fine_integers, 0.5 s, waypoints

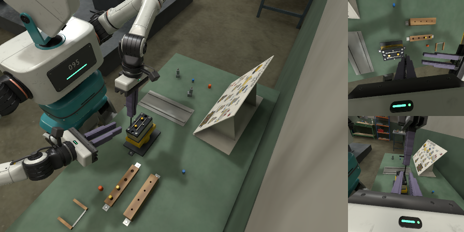R 385 -87 241, 16 93 -34, 99 -17 0, 20. L 396 -6 250, -2 -25 -97, 7 -97 25, 5. Base. Camera 781 -351 882, -31 52 -80, 86 52 1
38481,-8650,24051,-16075,-13514,-11263,1977,39554,-565,24995,28891,1009,-451,450,0,0,0

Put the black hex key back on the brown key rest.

38221,-6098,24313,-16098,-13504,-11295,1977,39216,-161,25900,27713,4986,-1447,0,-10,-10,-4
